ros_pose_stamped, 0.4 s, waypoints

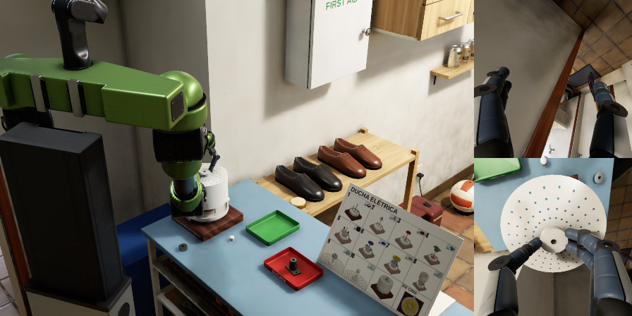R 620 -43 1087, -1 1 -100, -80 60 1, 34, tips 0 -25 145, 12 26 146, -12 26 146. L 532 686 1112, 33 34 -88, -94 6 -33, 126, tips 0 75 145, 12 -74 147, -12 -74 147. Base. Camera -994 -765 2129, 82 30 -49, 34 -94 -2
right_pose: {position: {x: 0.6199, y: -0.0430, z: 1.0866}, orientation: {x: 0.448, y: -0.894, z: -0.006, w: 0.002}}
right_gripper: {position: 0.0342}
right_thumb: {thumb_x: 0.0000, thumb_y: -0.0253, thumb_z: 0.1447}
right_index: {index_x: 0.0115, index_y: 0.0258, index_z: 0.1461}
right_middle: {middle_x: -0.0115, middle_y: 0.0262, middle_z: 0.1464}
left_pose: {position: {x: 0.5319, y: 0.6861, z: 1.1119}, orientation: {x: -0.685, y: 0.686, z: 0.004, w: 0.247}}
left_gripper: {position: 0.1261}
left_thumb: {thumb_x: 0.0000, thumb_y: 0.0752, thumb_z: 0.1454}
left_index: {index_x: 0.0115, index_y: -0.0741, index_z: 0.1465}
left_middle: {middle_x: -0.0115, middle_y: -0.0741, middle_z: 0.1465}
base: {forward: 0.0000, left: 0.0000, turn_left: 0.000}

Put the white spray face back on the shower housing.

right_pose: {position: {x: 0.6198, y: -0.0431, z: 1.0837}, orientation: {x: 0.448, y: -0.894, z: -0.006, w: 0.002}}
right_gripper: {position: 0.0193}
right_thumb: {thumb_x: 0.0000, thumb_y: -0.0111, thumb_z: 0.1407}
right_index: {index_x: 0.0115, index_y: 0.0140, index_z: 0.1431}
right_middle: {middle_x: -0.0115, middle_y: 0.0132, middle_z: 0.1431}
left_pose: {position: {x: 0.5318, y: 0.6862, z: 1.1118}, orientation: {x: -0.685, y: 0.686, z: 0.004, w: 0.247}}
